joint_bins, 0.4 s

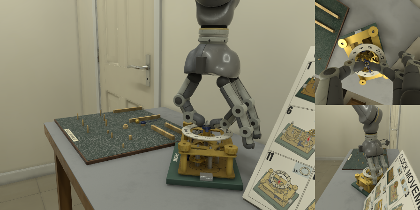R joints -31 52 -43 101 34 56 9, 620 1 94, 0 2 -100, 51 -86 -2, 11, tips 0 -20 159, 30 95 176, 0 15 160, -30 95 176. Torso joints 876. Base. Camera 267 -438 267, 45 86 -22, 89 -46 1

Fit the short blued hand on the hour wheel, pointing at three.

128 128 128 128 128 128 128 23 128 124 129 128 128 128 128 134 130 128 128 128 128 128 128 128
